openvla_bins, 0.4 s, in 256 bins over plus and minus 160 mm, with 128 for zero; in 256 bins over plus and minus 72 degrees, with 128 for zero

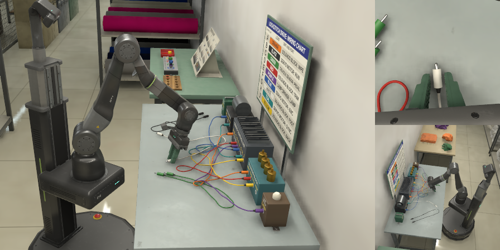R -70 150 1774, -32 90 29, -42 -41 81, 21. Base. Camera 921, 5 -90 -43

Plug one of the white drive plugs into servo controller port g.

128 128 128 128 128 128 0 128 128 128
